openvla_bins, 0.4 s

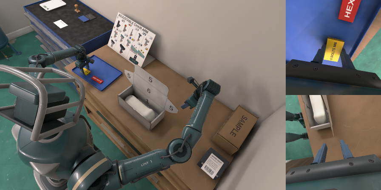R 229 48 934, -29 37 88, 68 -57 46, 40. L -450 -189 1385, -7 60 80, -55 65 -53, 44. Base. Camera 1845, 5 -59 -80

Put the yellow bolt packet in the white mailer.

128 128 128 128 128 128 92 156 113 78 128 131 132 93 128 128 128
